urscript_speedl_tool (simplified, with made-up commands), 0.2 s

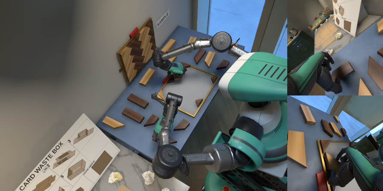R 32 1168 956, -1 100 0, 98 1 20, 22, tips 17 21 107, 17 72 108, 6 45 63, -10 43 56, -22 42 51. L -71 1141 566, 0 100 -1, 59 1 81, 32, tips 16 -14 109, 16 -79 111, 6 -44 75, -10 -40 66, -22 -40 59. Base. Camera 1990, -12 81 58, 99 14 0

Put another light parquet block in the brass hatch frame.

right: speedl(in_tool([0.002, -0.008, 0.006, 0.00, 0.00, 0.00]), a=5)
right: rq_move(236)
right: set_thumb([0.000, 0.000, 0.000])
right: set_index([0.000, 0.000, 0.000])
right: set_middle([0.000, 0.000, 0.000])
right: set_ring([0.000, 0.000, 0.000])
right: set_little([0.000, 0.000, 0.000])
left: speedl(in_tool([0.000, 0.000, 0.000, 0.00, 0.00, 0.00]), a=5)
left: rq_move(172)
left: set_thumb([-0.001, -0.005, -0.001])
left: set_index([-0.006, -0.014, 0.025])
left: set_middle([0.000, 0.000, 0.000])
left: set_ring([0.000, 0.000, 0.000])
left: set_little([0.000, 0.000, 0.000])
set_base([0.000, 0.000, 0.00])
